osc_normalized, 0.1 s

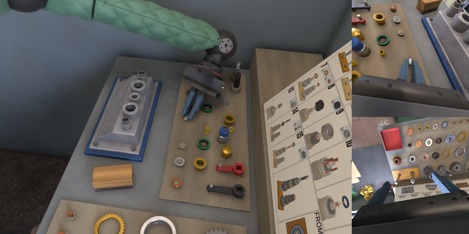R 633 -105 400, 0 0 -100, 0 100 0, 110. L 728 631 17, -37 -60 -71, -85 52 0, 12. Base. Camera 710 112 601, -2 65 -76, 100 6 2

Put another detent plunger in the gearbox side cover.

[0.000, 0.000, 0.000, 0.000, 0.000, 0.000, -1.00, 0.005, 0.000, -0.003, 0.010, -0.007, -0.001, 0.84, 0.000, 0.000, 0.000]
